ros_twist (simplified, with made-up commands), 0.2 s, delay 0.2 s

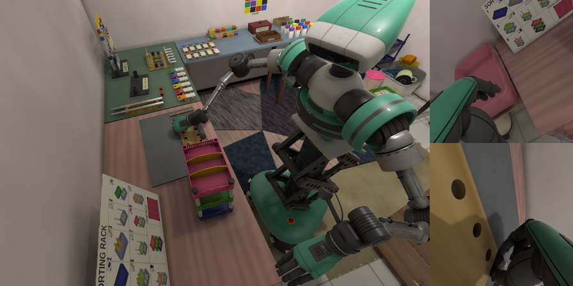R 587 -424 22, 3 -67 -74, 100 3 1, 8, tips 15 29 124, 15 62 125, 7 44 71, -10 40 63, -21 40 57. L 426 418 236, 0 -1 -100, -100 1 0, 96, tips 15 12 123, 21 -106 124, 4 -106 125, -13 -107 122, -28 -104 102. Base. Camera 668 486 907, -20 -62 -76, -94 35 -4

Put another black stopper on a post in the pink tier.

right_twist: {linear: {x: -0.001, y: 0.008, z: 0.053}, angular: {x: 0.41, y: 0.02, z: 0.00}}
right_gripper: {position: 0.000}
right_thumb: {thumb_x: 0.000, thumb_y: 0.000, thumb_z: 0.000}
right_index: {index_x: 0.000, index_y: 0.000, index_z: 0.000}
right_middle: {middle_x: 0.000, middle_y: 0.001, middle_z: -0.008}
right_ring: {ring_x: 0.000, ring_y: 0.000, ring_z: -0.007}
right_little: {little_x: 0.000, little_y: 0.000, little_z: 0.000}
left_twist: {linear: {x: 0.000, y: 0.000, z: 0.000}, angular: {x: 0.00, y: 0.00, z: 0.00}}
left_gripper: {position: 0.096}
left_thumb: {thumb_x: 0.000, thumb_y: 0.000, thumb_z: 0.000}
left_index: {index_x: 0.000, index_y: 0.000, index_z: 0.000}
left_middle: {middle_x: 0.000, middle_y: 0.000, middle_z: 0.000}
left_ring: {ring_x: 0.000, ring_y: 0.000, ring_z: 0.000}
left_little: {little_x: 0.000, little_y: 0.000, little_z: 0.000}
cmd_vel: {linear: {x: 0.000, y: 0.000}, angular: {z: 0.00}}
